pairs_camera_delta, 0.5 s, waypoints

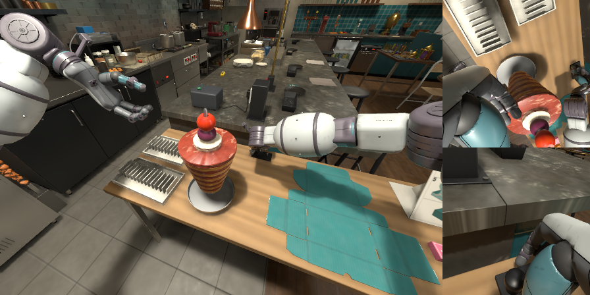R 204 13 872, -19 48 86, 87 -32 37, 32, tips 21 22 153, 22 94 155, 9 55 93. L -226 -139 445, 98 18 -8, 8 -74 -67, 43, tips 22 -26 153, 30 -89 155, 6 -89 155. Base. Head 6 41. Camera 623, 0 -75 -66

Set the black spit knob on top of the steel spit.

R: position x=+0 y=+0 z=+0 grip=-12 thumb thumb_x=+0 thumb_y=+6 thumb_z=+0 index index_x=+1 index_y=-9 index_z=+0 middle middle_x=+0 middle_y=+0 middle_z=+0 | L: grip=+1 thumb thumb_x=+0 thumb_y=+0 thumb_z=+0 index index_x=+0 index_y=+0 index_z=+0 middle middle_x=+0 middle_y=+0 middle_z=+0 | base forward=+0 left=+0 turn_left=+0.0 | head pan=+0.1 tilt=+0.0
